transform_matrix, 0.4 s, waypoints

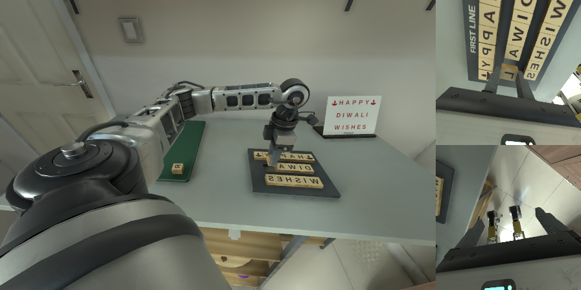R 387 -116 184, 0 0 -100, 0 -100 0, 110. L 455 238 67, 0 1 -100, -70 -72 0, 33. Base. Head 52 37. Camera 94 68 390, 49 63 -61, 79 -62 0
right matrix: 1.000 -0.003 0.000 0.387 -0.003 -1.000 0.000 -0.116 0.000 0.000 -1.000 0.184; gripper: 0.110
left matrix: 0.716 -0.698 -0.001 0.455 -0.698 -0.716 0.006 0.238 -0.005 -0.003 -1.000 0.067; gripper: 0.033
base: 0.000 0.000 0.000
head: 0.907 0.651

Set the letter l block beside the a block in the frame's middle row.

right matrix: 1.000 -0.003 0.000 0.386 -0.003 -1.000 0.000 -0.116 0.000 0.000 -1.000 0.184
left matrix: 0.730 -0.684 0.001 0.458 -0.684 -0.730 0.003 0.231 -0.001 -0.003 -1.000 0.062; gripper: 0.020
